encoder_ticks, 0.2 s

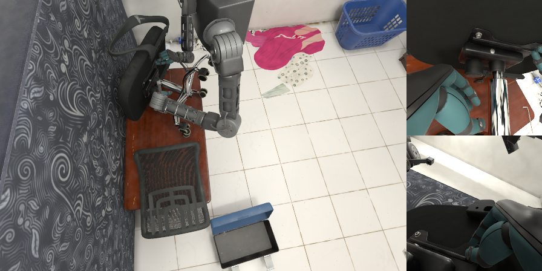R joints -9 34 -68 86 -133 -90 128, 291 -111 685, 99 11 -3, 1 16 99, 0, tips 16 37 124, 16 57 126, 7 45 65, -10 43 57. L joints 2 41 -35 115 64 -73 33, 287 93 667, -69 -38 -62, -73 42 55, 22, tips 15 -29 124, 21 -66 126, 4 -66 125, -12 -66 122. Torso joints 243. Base. Camera 322 795 1839, -12 -32 -94, -95 32 1
1947,2429,1269,3028,539,1025,3504,0,16,37,124,16,57,126,7,45,65,-10,43,57,2073,2513,1645,3356,2777,1214,2421,22,15,-29,124,21,-66,126,4,-66,125,-12,-66,122,243,0,0,2048

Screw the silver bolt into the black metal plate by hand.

1990,2338,1265,2879,512,867,3643,0,18,48,121,18,47,122,7,45,64,-10,43,56,2073,2513,1645,3356,2777,1214,2421,22,15,-28,124,21,-66,126,4,-66,124,-12,-66,122,244,0,0,2048
